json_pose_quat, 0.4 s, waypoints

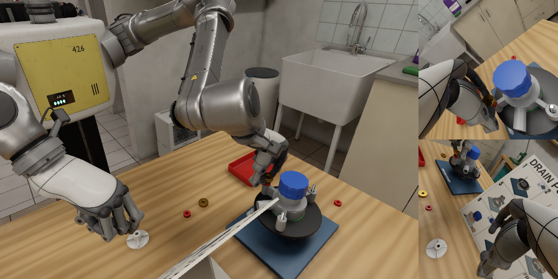R 600 -178 132, 0 0 -100, 90 43 0, 22, tips 15 24 122, 17 77 123, 7 47 80, -11 44 71. L 728 122 114, 0 0 -100, -15 -99 0, 9, tips 17 -32 121, 18 -69 123, 7 -47 75, -11 -44 66. Base. Camera 899 -278 477, -55 65 -53, 76 65 0
{"right": {"position": [0.600, -0.178, 0.132], "rotation": [0.000, 0.534, 0.846, 0.001], "gripper": 0.022, "thumb": [0.015, 0.024, 0.122], "index": [0.017, 0.077, 0.123], "middle": [0.007, 0.047, 0.080], "ring": [-0.011, 0.044, 0.071]}, "left": {"position": [0.728, 0.122, 0.114], "rotation": [0.001, 0.997, -0.074, 0.000], "gripper": 0.009, "thumb": [0.017, -0.032, 0.121], "index": [0.018, -0.069, 0.123], "middle": [0.007, -0.047, 0.075], "ring": [-0.011, -0.044, 0.066]}, "base": [0.000, 0.000, 0.000]}

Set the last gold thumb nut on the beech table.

{"right": {"position": [0.600, -0.179, 0.132], "thumb": [0.016, 0.024, 0.122], "ring": [-0.010, 0.044, 0.070]}, "left": {"position": [0.729, 0.122, 0.118], "gripper": 0.000, "thumb": [0.018, -0.045, 0.118], "index": [0.020, -0.056, 0.117], "middle": [0.007, -0.047, 0.071], "ring": [-0.011, -0.045, 0.061]}}
